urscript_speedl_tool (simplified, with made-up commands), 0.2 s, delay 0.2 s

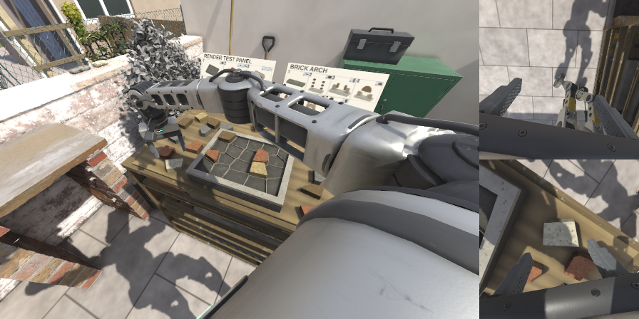R -255 407 424, 0 100 1, -92 1 -38, 84. L -494 140 -90, 0 100 0, 55 0 83, 110. Base. Head -37 47. Camera 499, 0 73 68, 100 0 0

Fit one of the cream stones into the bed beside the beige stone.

right: speedl(in_tool([0.004, 0.002, 0.104, -0.02, -0.01, 0.00]), a=5)
right: rq_move(61)
left: speedl(in_tool([0.000, 0.000, 0.000, 0.00, 0.00, 0.00]), a=5)
left: rq_move(0)
set_base([0.000, 0.000, 0.00])
set_head([0.00, 0.00])
